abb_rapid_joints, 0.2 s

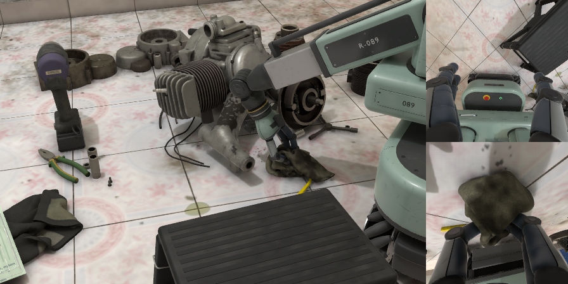R joints 90 59 122 -8 -89 93, 17 -512 41, -15 50 -85, -99 -4 15, 3, tips 0 -14 143, 12 5 144, -12 8 145. L joints -20 115 144 0 -115 110, 529 -7 525, 0 0 -100, 0 -100 0, 126, tips 0 75 145, 12 -74 147, -12 -74 147. Torso joints 19. Camera 1155 -11 895, -70 -46 -54, -53 85 -3
T_ROB_R: MoveAbsJ [89.6,59.0,122.3,-8.3,-89.5,92.6], vmax, fine, tool0;
T_ROB_R: g_MoveTo 3.4;
T_ROB_R: Set_thumb [0.0,-14.3,143.0];
T_ROB_R: Set_index [11.5,4.7,144.0];
T_ROB_R: Set_middle [-11.5,7.8,145.2];
T_ROB_L: MoveAbsJ [-20.2,115.2,143.7,-0.1,-115.0,110.2], vmax, fine, tool0;
T_ROB_L: g_MoveTo 126.1;
T_ROB_L: Set_thumb [0.0,75.2,145.4];
T_ROB_L: Set_index [11.5,-74.1,146.5];
T_ROB_L: Set_middle [-11.5,-74.1,146.5];
Set_torso [19.5];

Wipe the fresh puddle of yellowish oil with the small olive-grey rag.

T_ROB_R: MoveAbsJ [89.8,63.3,98.0,-7.8,-94.4,94.9], vmax, fine, tool0;
T_ROB_R: g_MoveTo 0.0;
T_ROB_R: Set_thumb [0.0,7.0,132.0];
T_ROB_R: Set_index [11.5,-10.3,136.0];
T_ROB_R: Set_middle [-11.5,-11.9,135.3];
